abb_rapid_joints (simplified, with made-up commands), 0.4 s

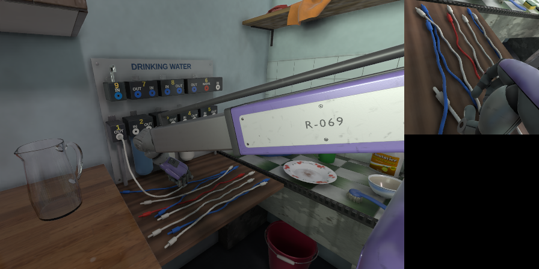R joints -13 74 263 -25 -97 158, 724 56 46, 24 -11 -96, -74 -67 -11, 1, tips 18 33 104, 19 62 105, 6 36 87, -9 31 78, -19 32 70. Torso joints 708. Base. Camera 128 370 462, 77 -56 -31, -60 -80 -3
MoveAbsJ [-13.1,74.4,263.5,-25.1,-96.8,158.2], v10, fine, tool0;
g_MoveTo 1.1;
Set_thumb [17.6,33.0,104.1];
Set_index [18.5,62.2,104.6];
Set_middle [6.2,36.1,87.1];
Set_ring [-9.0,31.3,78.2];
Set_little [-18.6,32.1,70.4];
Set_torso [708.1];
Set_base [0.0,0.0,0.0];

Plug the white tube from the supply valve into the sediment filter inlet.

MoveAbsJ [-12.8,73.8,268.3,-25.5,-94.8,157.8], v50, fine, tool0;
g_MoveTo 1.4;
Set_thumb [17.6,33.4,104.1];
Set_index [18.5,62.3,104.7];
Set_middle [6.1,36.4,87.6];
Set_ring [-9.0,31.2,77.6];
Set_little [-18.2,32.4,71.3];
